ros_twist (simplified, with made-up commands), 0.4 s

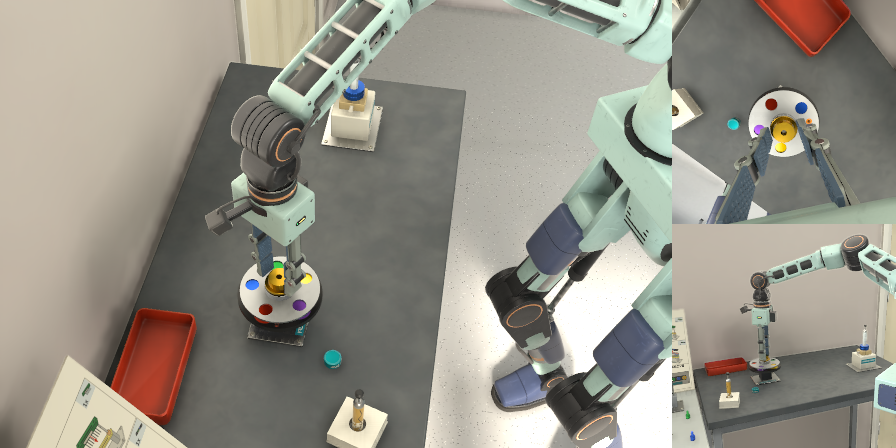R 641 -28 113, 0 0 -100, 49 -87 0, 41. Camera 817 684 1105, -22 -60 -77, -94 34 1

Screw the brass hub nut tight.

twist: {linear: {x: 0.000, y: 0.000, z: 0.000}, angular: {x: 0.00, y: 0.00, z: 2.17}}
gripper: {position: 0.041}
